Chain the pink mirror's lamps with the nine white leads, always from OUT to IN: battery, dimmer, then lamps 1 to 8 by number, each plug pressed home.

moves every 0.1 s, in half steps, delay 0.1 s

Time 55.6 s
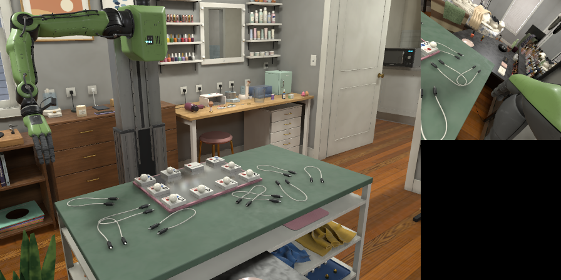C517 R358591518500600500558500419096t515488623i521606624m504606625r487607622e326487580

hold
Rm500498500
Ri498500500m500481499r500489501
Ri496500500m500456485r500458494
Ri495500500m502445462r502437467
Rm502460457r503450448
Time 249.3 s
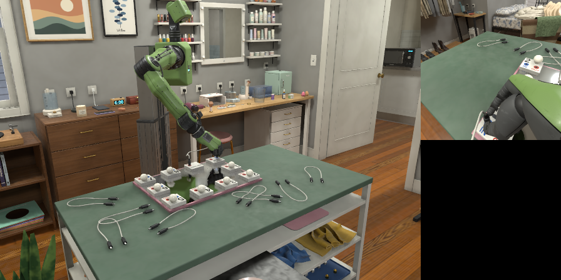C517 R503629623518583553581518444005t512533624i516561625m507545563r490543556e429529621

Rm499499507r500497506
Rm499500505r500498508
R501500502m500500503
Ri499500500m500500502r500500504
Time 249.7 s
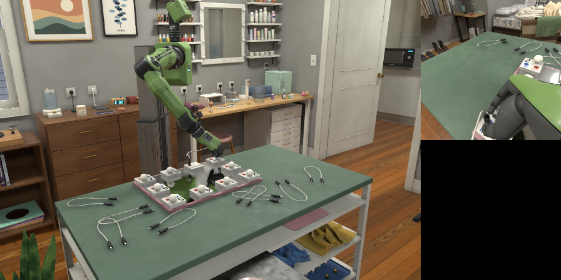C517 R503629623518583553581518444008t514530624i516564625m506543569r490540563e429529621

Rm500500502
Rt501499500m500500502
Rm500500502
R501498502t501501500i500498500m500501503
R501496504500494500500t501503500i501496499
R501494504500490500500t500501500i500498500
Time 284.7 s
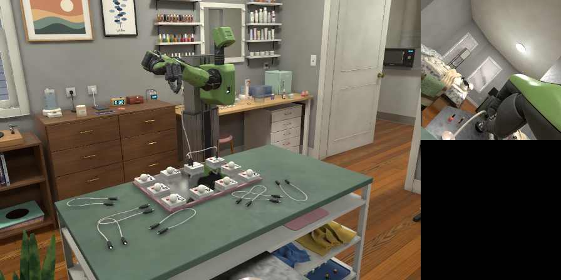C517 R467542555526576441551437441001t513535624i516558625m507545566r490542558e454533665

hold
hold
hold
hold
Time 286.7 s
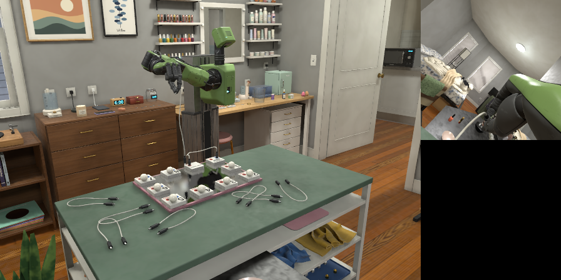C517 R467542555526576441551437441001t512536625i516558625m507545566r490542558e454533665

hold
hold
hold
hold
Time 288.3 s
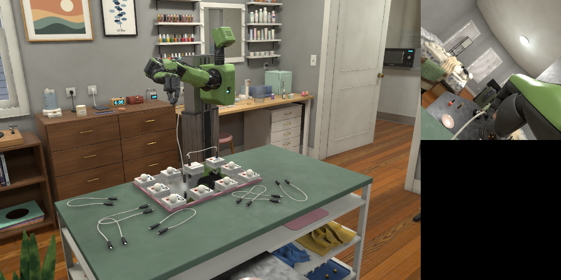C517 R464553550513579440552443436000t513536624i516558625m507545566r490542558e455536664

R500506500501500502500
R500506500
R500506500
R501506502
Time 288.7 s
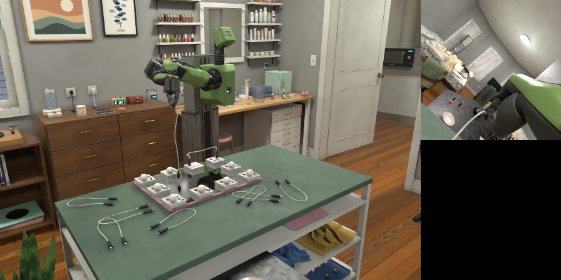C517 R464554550512580441553444436000t513536624i516558625m507545566r490542558e455537664

R501506502
R500504500501500502500
R500504500
R501504502
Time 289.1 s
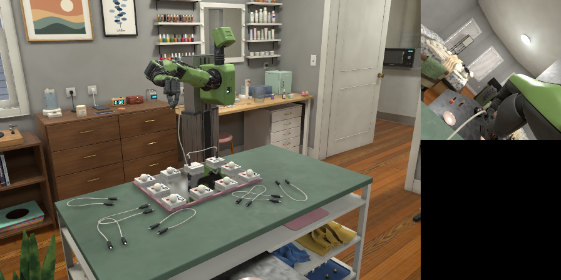C517 R464555550512580441553445436000t513536624i516558625m507545566r490542558e455537664

R501506502
R500506500
R500506500
R501506502503500500500
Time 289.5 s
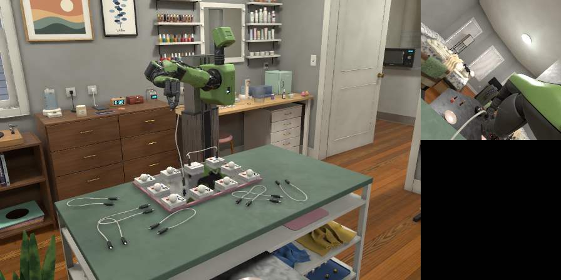C517 R464557550511580441553445435000t513536624i516558625m507545566r490542558e455537664

R501504502
R501504502
R500504500
R500506500
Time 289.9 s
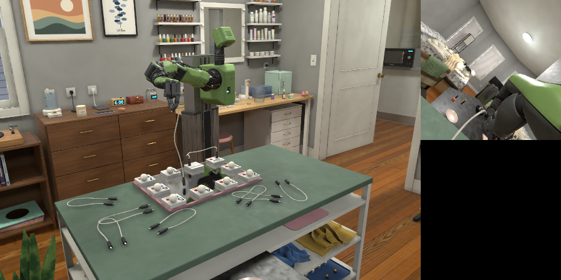C517 R464558550511581442553446435000t513536624i516558625m507545566r490542558e455538663

R501508502503500500500
R506518516509492498500
R510530531516484494500
R514548543524480491500
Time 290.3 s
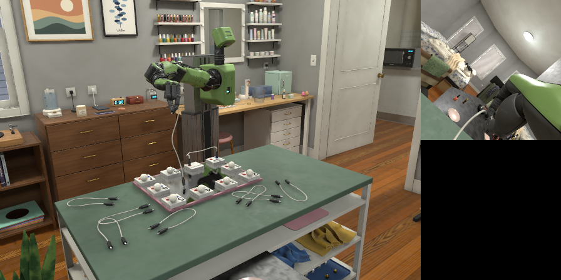C517 R465560551513582445554448434000t513536624i516558625m507545566r490542558e455538663

R520560549528478493500
R525562552529476494500
R528556555529474494500
R529550559529474494500t501507498i500494498
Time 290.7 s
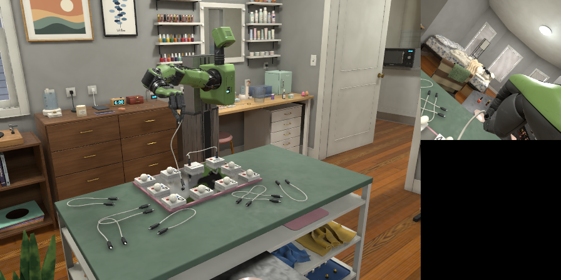C517 R469571561525590463562456435000t513536624i516558625m507545566r490542558e453542664

R530546561529474494500t501508498i501493498m500500499r500500499
R528544562529474494500t501510497i501492497m500500498
R530544564529474494500t501508498i501493498r500501498
R530542564527474495500t502506498i501494498
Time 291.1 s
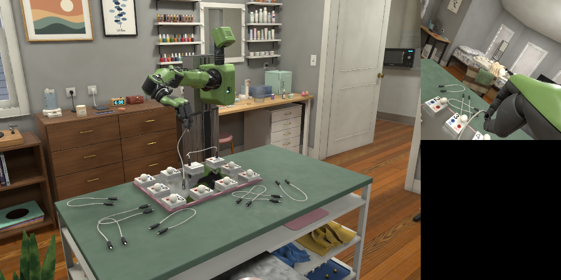C517 R475582574533593487572466439000t513537624i516558625m507545565r490542558e452544664

R529542567529474497500t502508497i501493498
R532544567529474497500t502507498i501494498
R535546570530474499500t501508498i501493498
R537546570528474500500t501505499i501495499r500499501
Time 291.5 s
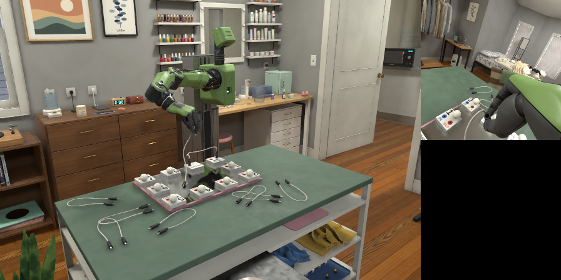C517 R481591588536593511581475447000t513537624i516558625m507545564r490543556e451546664

R539548572527474501500t501506498i501494498m500500501
R540554573528474503500t501505498i500495498
R540560573527476504500t501506498r500500501
R535566564522482508500
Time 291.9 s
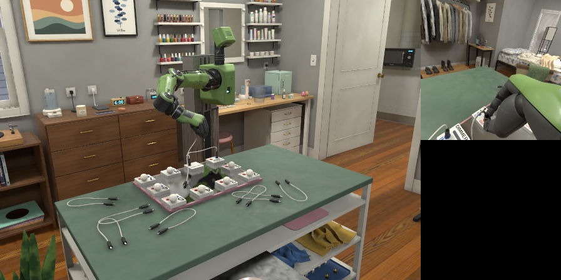C517 R489601604531588536590485459000t513536624i516558625m507545564r490542557e452548663

R528570555518486509500t501508498i501494498
R519558542511492507500i501492498m499500499r500500499
R510540528507494505500t502510497i502491497
R504520515t502511497i502490497r500501498
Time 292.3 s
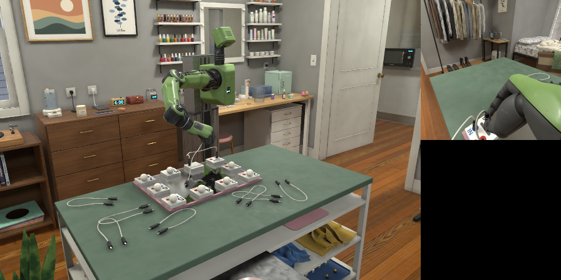C517 R495614616522584550594494467000t513537624i516558625m507545564r490542558e453549662

Rt502507498i501494498m500500499
Rt502505499i500496499m501500500r500500501
Rm500500501
Rm500500502r500499502
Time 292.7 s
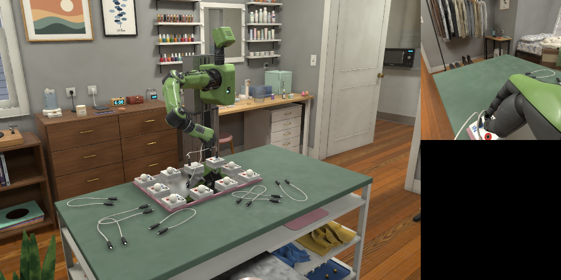C517 R495617618521583551595496469000t513537624i516559625m506545563r490543556e453549662

hold
hold
hold
hold
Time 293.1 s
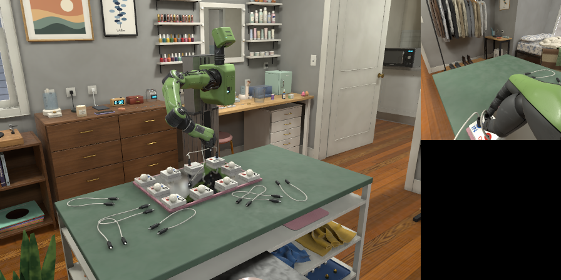C517 R495617618521583551595496469000t513537624i516559625m506545565r490542558e453549662

hold
hold
hold
hold
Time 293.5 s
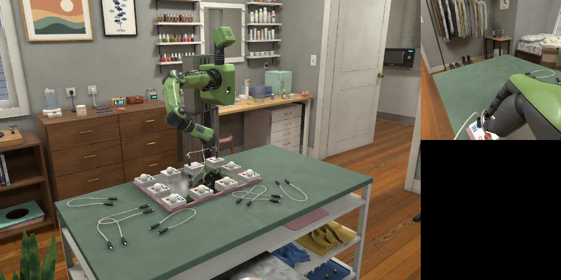C517 R495617618521583551595496469000t513537624i516559625m506545565r490542558e453549662

hold
hold
hold
hold
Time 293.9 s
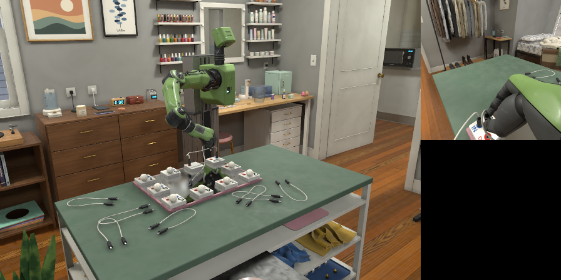C517 R495617618521583551595496469000t513537624i516559625m506545565r490542558e453549662

hold
hold
hold
R500510500507512502500t503507498i501493498
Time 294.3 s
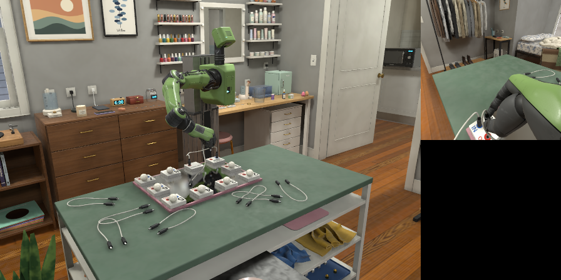C517 R495617618521583551595496469000t513537624i516559625m506545565r490542558e453549662

R500522500514522504500
R500526500518528503500t502508498m500500499r500500499
R500526500518528503500i501493498
R500530500511524501500
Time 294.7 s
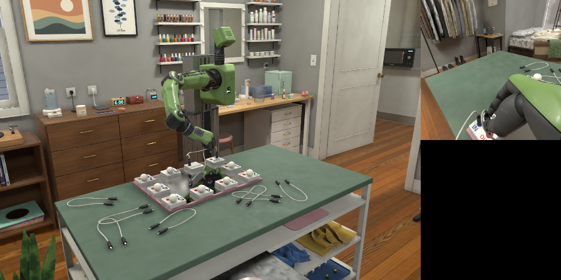C517 R496620618526580555590501457000t514537624i516559625m506545565r490542558e451551663

R500534500503516500500
R499528498500512500500
R499520498500508500500
R500510500
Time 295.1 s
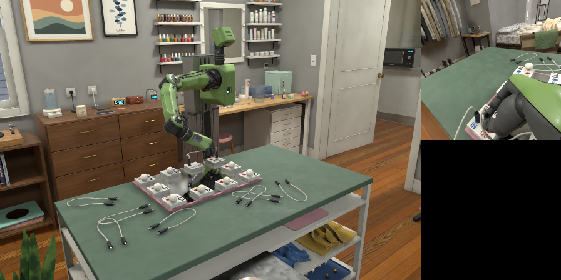C517 R496626618533577555584503445000t514537624i516559625m507545564r490542557e448555664

hold
hold
hold
R500500500
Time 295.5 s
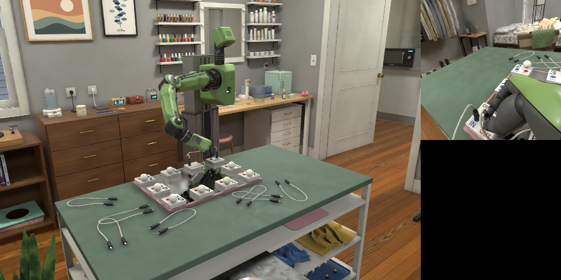C517 R496627618534577554583503444000t514537624i516559625m507545564r490542557e447555665

hold
R500502500499500498500
R497502500497500497500
R497502500496500495500
R499504498
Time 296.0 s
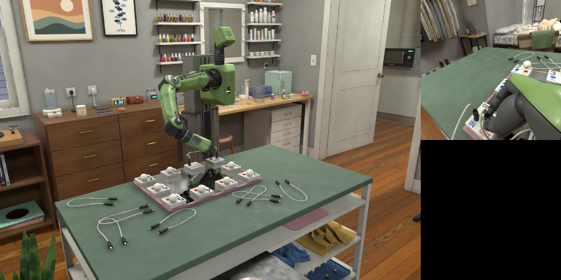C517 R496628618534577553583502444000t514537624i516559625m507545564r490542557e447556665

R500506500499502498500
R500506500t502508497i501492497m500500499r500501499
R501504502500502500500
Rt500499502i499502502m500499510r500498509
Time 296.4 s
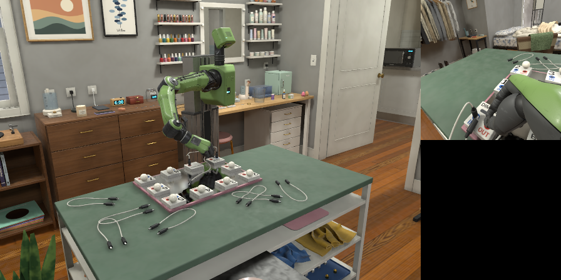C517 R495629617536577552582500443000t515542623i517554624m507545564r490542557e446557665

Rt500500502i500501502
R500500500t500501501i500499501
Rt500502500i501495500
Rt501506498i501495498
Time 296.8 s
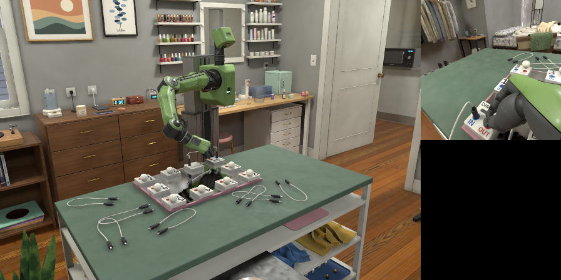C517 R495629618536577552582500443000t515541625i516555626m507543573r490540565e446557666

Rt501513495i502488495m500500497r500500498
Rt501512496i501490496r500500497
Rt500505499i500496499m500500497r500500497
Rm500500497r500500497
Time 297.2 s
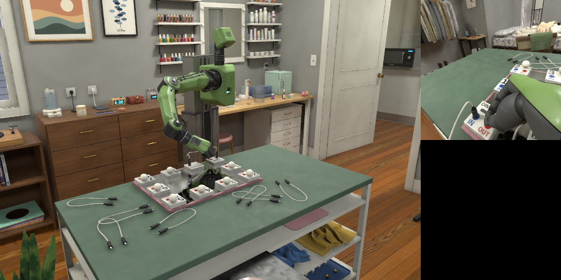C517 R495629618536577552582500443000t515543624i516553625m507544572r490540564e446557666

Rm500500497r500500497
Rt501504498r500501498
hold
hold
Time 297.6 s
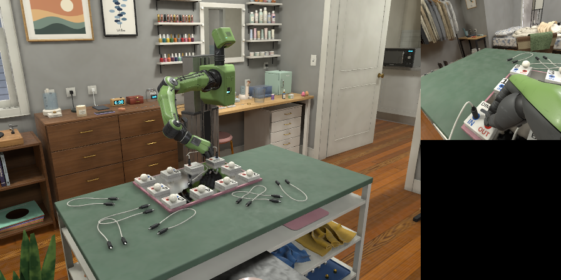C517 R495629618536577552582500443000t514543625i516554626m507544568r490541560e446557666

Ri501496499
R502480499502498499500t501502499i501498499r500500501
R505444496505492493500t500495500i500504500m500500503r500499503
R512416493502486490500t500487500i499511500m500500505r500499505
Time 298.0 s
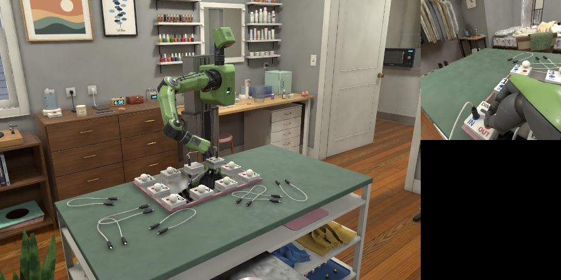C517 R495628617536577553582500443000t515542624i517554626m507544568r490541560e446557665

R519404492498484488500t500485500i498512500m500500506r500499505
R517416486490486488500t500489500m500500502
R507440474478492489500t500495500m500500501r500500501
R499462464467496491500t500499500
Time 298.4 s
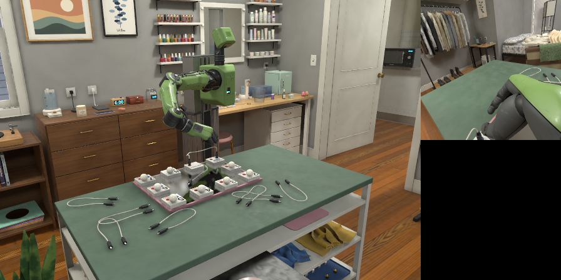C517 R498610615536575555587493452011t515528624i515565626m507544574r490540566e449552664

R495472460462496492500
R495476460462498492500
R496478457464498494500
R493480454462500495500
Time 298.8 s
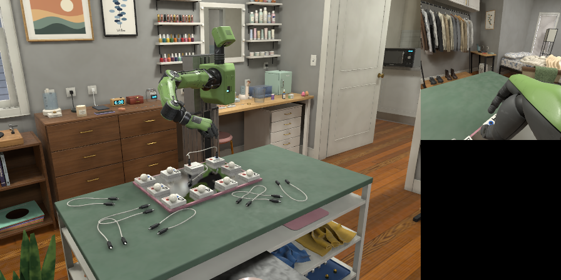C517 R498604607540584536588477458013t515527624i515566626m507544574r490540566e448549665

R492484452462502498500
R489488455462504498500t500501500
R487494456462504501500
R486498455463506502500
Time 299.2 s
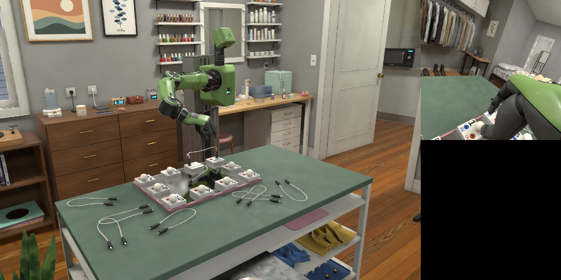C517 R496601596542590512587465465013t515527624i515566626m507544574r490540566e448551665

R485500453463506505500
R483502454463508505500
R482502453462508508500
R480502454464508509500
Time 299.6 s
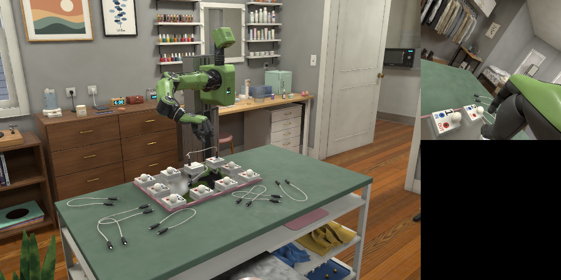C517 R493601586539591487587459472012t515528624i515566626m507544574r490540566e446551666

R480504454464508509500
R479502453465508511500
R477502454465510514500
R476500455466510515500
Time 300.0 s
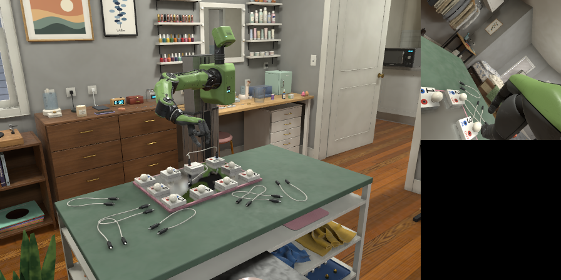C517 R488601575531587462588459478012t515528624i515566626m507544574r490540566e445553666

R476500458467510517500
R475506461468510518500
R474504459467512520500
R474500462468512521500
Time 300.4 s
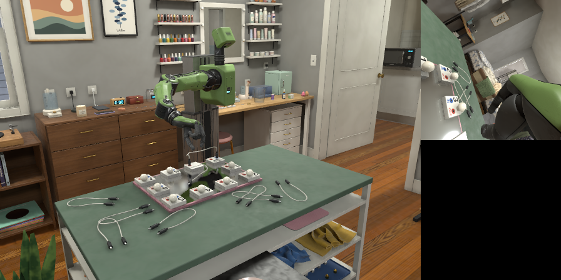C517 R482601566517578440591465480012t515528624i515566626m507544574r490540566e445555666

R473502468471512521500
R473504470472512523500
R473506470474512525500
R471506472475512526500
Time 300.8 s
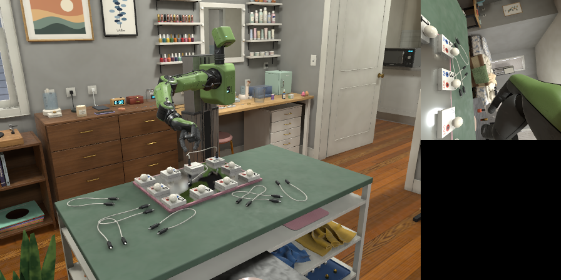C517 R476601558500565424594475479012t515528624i515566626m507544574r490540566e443556667

R472502476476512528500
R473500480478512526500
R476498484480512527500
R481500490485510520500
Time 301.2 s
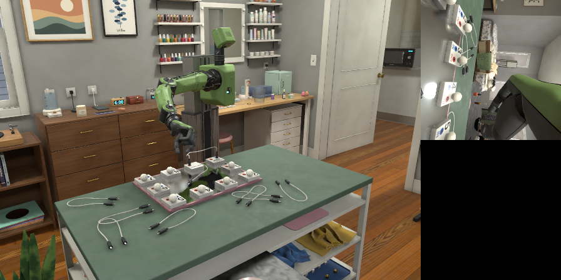C517 R469601553482550415596489474012t515528624i515566626m507544574r490540566e443559667

hold
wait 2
R500498500
hold
R500502500
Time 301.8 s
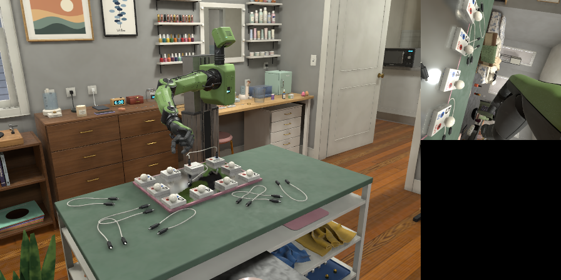C517 R466601551475543413595496470012t515528624i515566626m507544574r490540566e442559668

R500508500498500501500e500508500
R500510500e500512500
R500506500500500500500
hold
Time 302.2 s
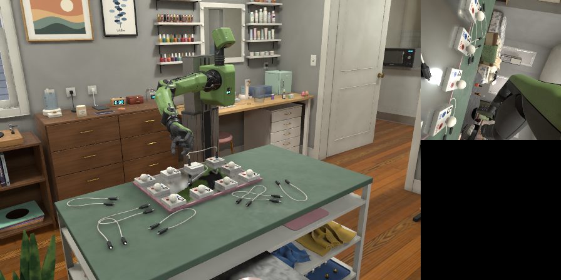C517 R466603551474542413595496470012t515528624i515566626m507544574r490540566e442561668

hold
hold
hold
B503500502
B512500508
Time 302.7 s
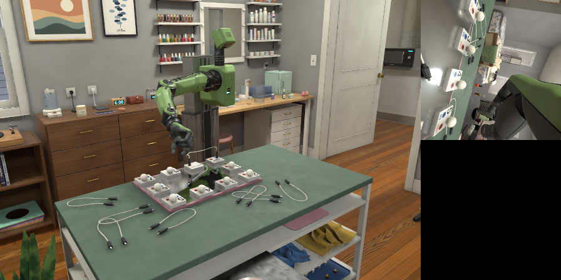C517 R466603551474542413595496470012t515528624i515566626m507544574r490540566e442561668

B520500513
R507502496 B518500513
hold
hold
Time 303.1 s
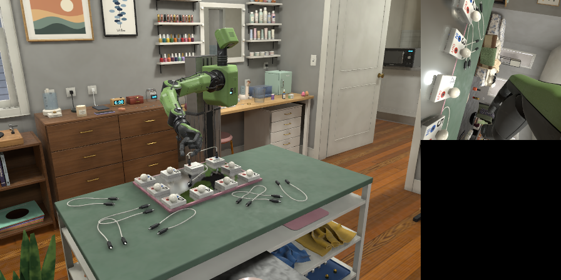C517 R477603546477542413596496472012t515528624i515566626m507544574r490540566e450561663

hold
hold
hold
hold
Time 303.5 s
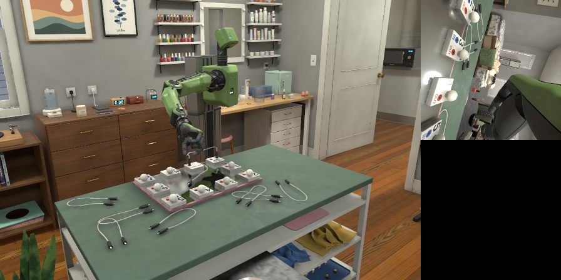C517 R478602547477542412596496473012t515528624i515566626m507544574r490540566e451561662

hold
hold
hold
hold
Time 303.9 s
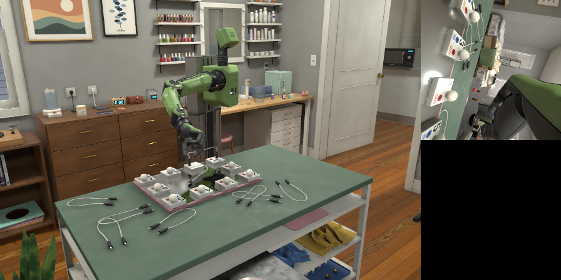C517 R478603547477542412596496473012t515528624i515566626m507544574r490540566e450561662

R500516510510490497500
R499534524519480495500
R494556536525480495500
R489572543527484495500
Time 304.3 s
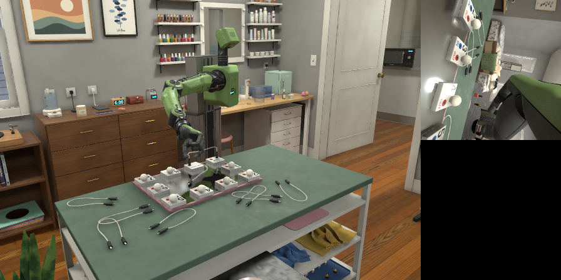C517 R478606549484548414598496479012t515528624i515566626m507544574r490540566e451561662

R486576546526488497500
R486566543520490496500
R488548533516494497500
R492530522512496498500
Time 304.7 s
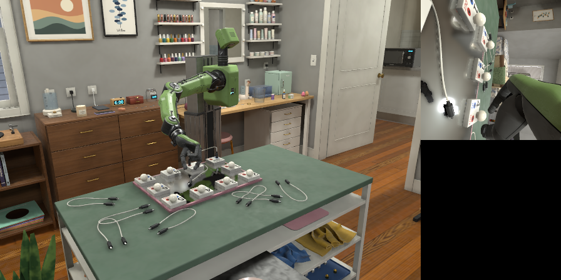C517 R476621558493562422599495488012t515528624i515566626m507544574r490540566e449564663

R496514511
hold
hold
hold
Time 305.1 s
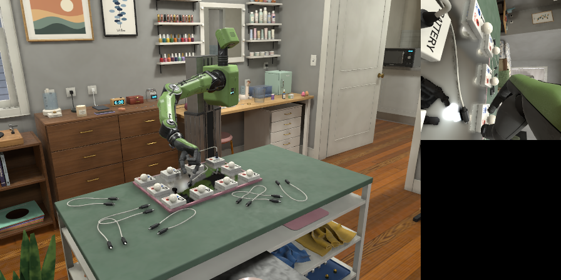C517 R475626561495566425599495489012t515528624i515566626m507544574r490540566e449566664

R503518500498508504500i500499500
R504538502496516508500t501505499i501495499m500500499r500500499
R504550505494520508500t500502500i500497500m499500500r500501500
R501544504489520506500t500502500i500498500r500501500
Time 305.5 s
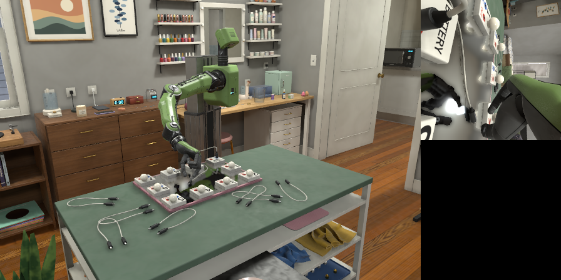C517 R475630561487565425598498482008t515530624i516563625m507544573r490540566e448567664

R501538504487514503500t500505499i500494499m500500499r500500499
R504530505487510500500t500499500i500499500m500500501r500499500
R504518502t500504499i500496499m500500499r500499499
R503508500496502501500t500499501i499503501m500500501r500500501
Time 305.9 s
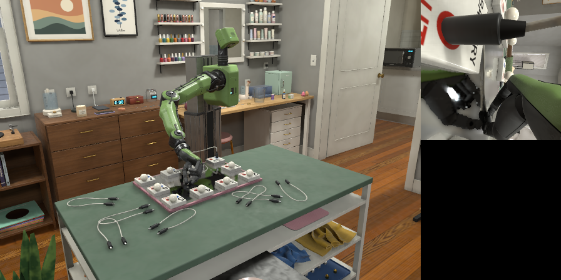C517 R475637561479558421596498473004t515532623i516559625m506543574r490540565e446575667

Rt501502500i500499500
Rt501506498i501495498m500500498r500501498
Rt502510497i502490497m500500497r500500497
Ri502490497m500500497r500500497
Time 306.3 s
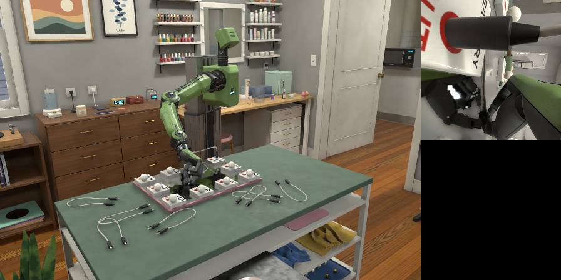C517 R476637561478557421596498472001t515535623i516558624m506544573r490541564e446577668

Rt501508498m500500497r500500497
Rm500500497r500500497
Rt501509498i502490497m500500497r500500497
Rm500500497r500501497
